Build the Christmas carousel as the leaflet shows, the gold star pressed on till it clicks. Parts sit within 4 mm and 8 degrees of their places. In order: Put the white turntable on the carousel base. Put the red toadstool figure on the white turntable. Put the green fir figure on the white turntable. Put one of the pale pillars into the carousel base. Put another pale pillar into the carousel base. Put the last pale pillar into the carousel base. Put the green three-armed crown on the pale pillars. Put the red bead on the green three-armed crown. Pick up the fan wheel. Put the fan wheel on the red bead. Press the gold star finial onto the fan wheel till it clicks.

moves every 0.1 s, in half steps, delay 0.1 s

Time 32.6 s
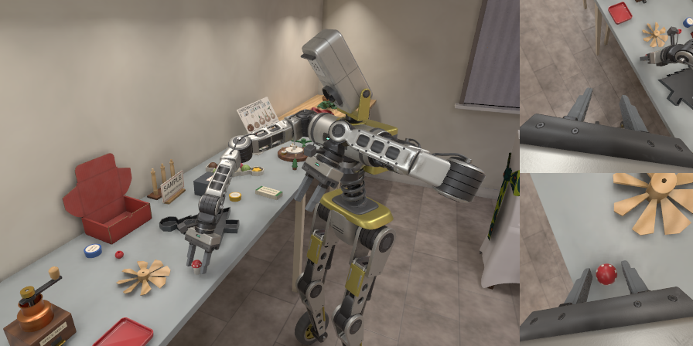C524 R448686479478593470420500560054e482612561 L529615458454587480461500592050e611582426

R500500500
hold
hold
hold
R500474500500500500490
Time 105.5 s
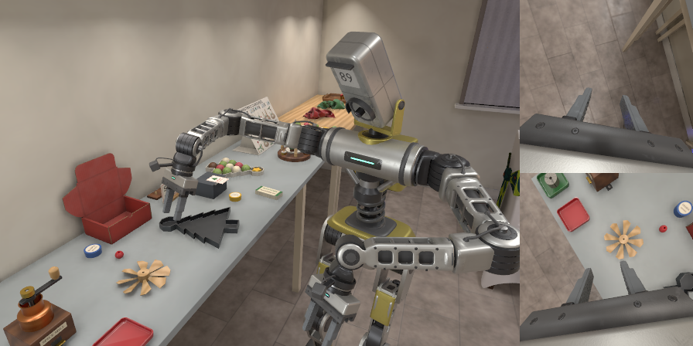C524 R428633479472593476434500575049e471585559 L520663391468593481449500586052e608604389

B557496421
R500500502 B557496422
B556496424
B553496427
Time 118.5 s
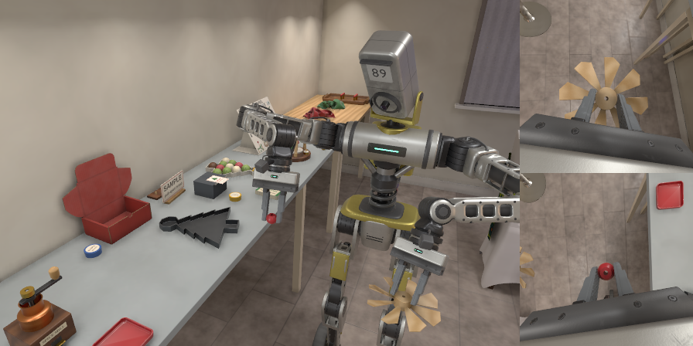C524 R516618443491594467403499525027e498574528 L592647408466585459422500563037e686600444

B456498555
B462498547
R498502500 B469499539
R498502500 L496500499 B476499530
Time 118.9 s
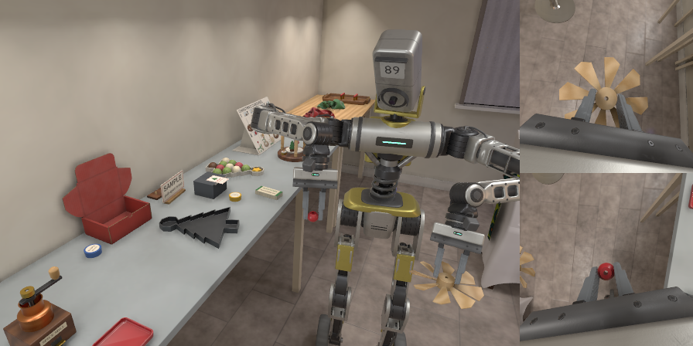C524 R539618446497594466400500510027e508575527 L620647423473585454413500550037e705600471

L496500499 B483500521
R496502499 B490500512
L498502498
B496500499
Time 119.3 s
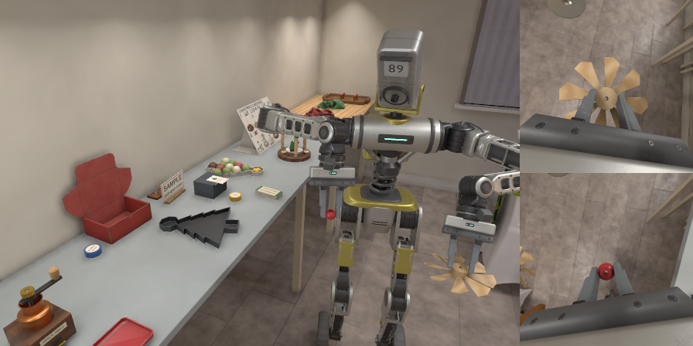C524 R547618448498594466400500504027e510575527 L629647430476585453411500545037e710600479

B490500497
L500498502 B482500497
B476500496
B471500495
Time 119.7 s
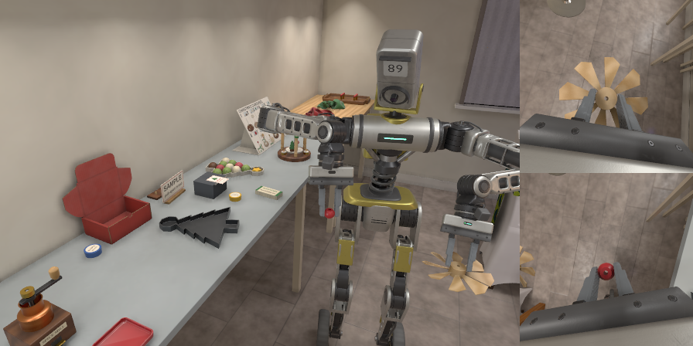C524 R547618453498594466400500505027e511575535 L628648434476585453411500546037e710600484

B465501493
B460501492
B455500491
B451500491
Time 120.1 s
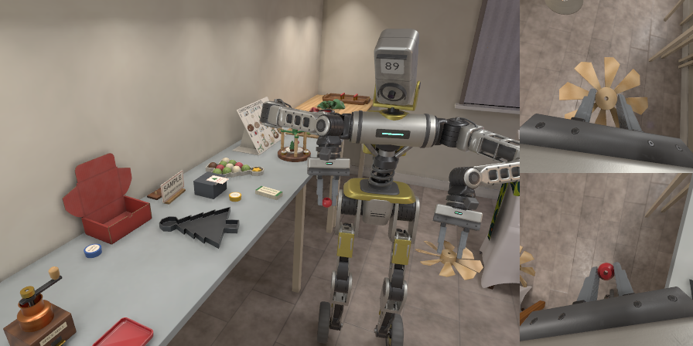C524 R548618470498594466400500507027e514575554 L629647449474585454412500548037e712600499

B446500490
B442501489
B438501488
B435501488
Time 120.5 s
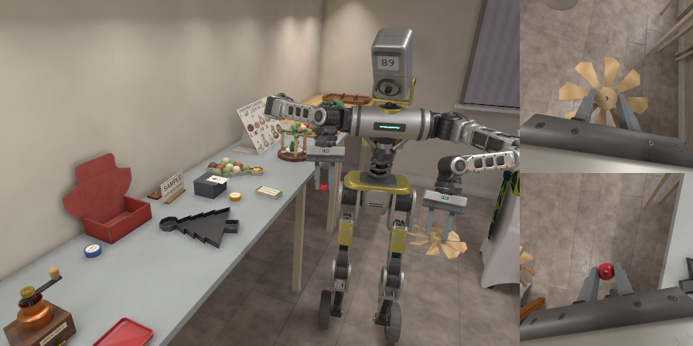C524 R550618495497594466401500510027e519575581 L630647472473585454414500551037e715600520

B433501487
B430501487
B428501486
B427501486
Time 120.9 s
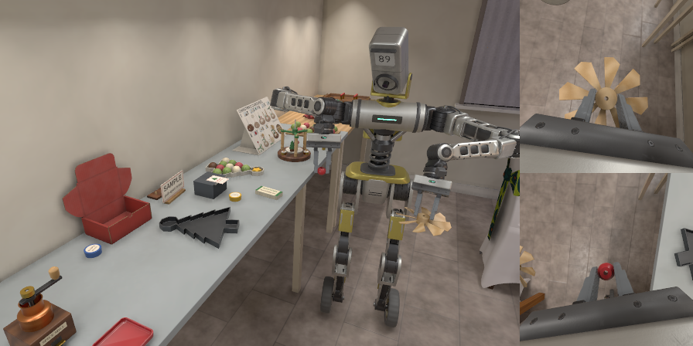C524 R554618527495594467401500514027e526575615 L633648501471585456416500554037e720600546

B426501486
R500500500 B425500486
B425501486
B426501486
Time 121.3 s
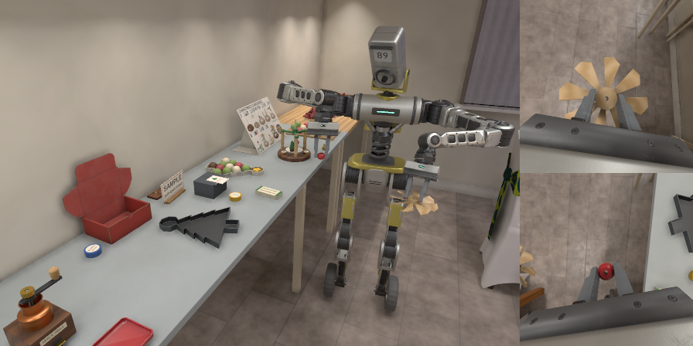C524 R559618562494594467402500518027e535575650 L637647532469585457418500557037e726600573

B428501486
L500500500500502500500 B429501486
B431501487
B433501488
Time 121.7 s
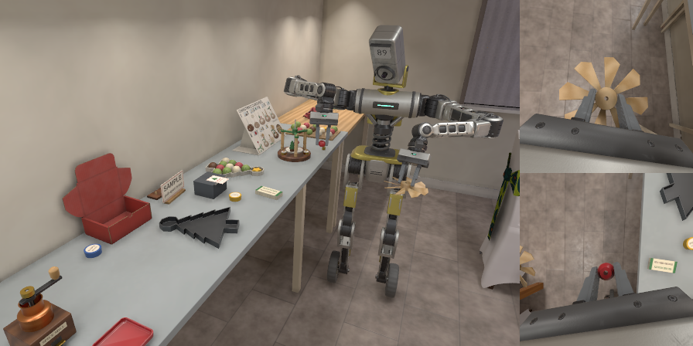C524 R566618595493594467403500522027e546575684 L643647562467585458421500561037e733600599

B437500488
B440500488
B444501489
B448501490
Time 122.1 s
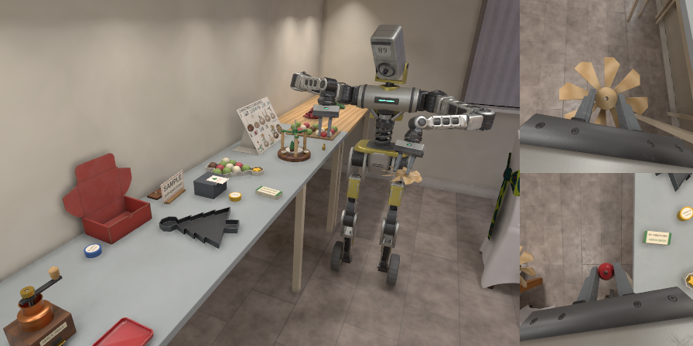C524 R573618623491594467403500526027e555575712 L648647588466585459423500564037e740600621

B452500491
B457500492
R498502500500502500500 B463500493
B468500494
